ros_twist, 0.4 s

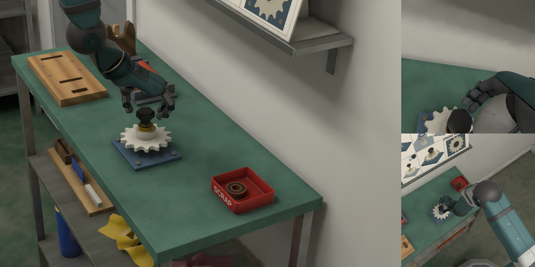R 606 58 106, 6 33 -94, 92 -39 -8, 49, tips 15 15 125, 24 79 125, 6 78 125. Camera 244 -1117 789, 33 79 -52, 93 -37 3

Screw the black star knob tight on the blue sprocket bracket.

twist: {linear: {x: 0.002, y: 0.001, z: 0.020}, angular: {x: -0.31, y: -0.05, z: 0.42}}
gripper: {position: 0.048}
thumb: {thumb_x: 0.000, thumb_y: 0.000, thumb_z: 0.000}
index: {index_x: 0.000, index_y: 0.000, index_z: 0.000}
middle: {middle_x: 0.000, middle_y: 0.000, middle_z: 0.000}
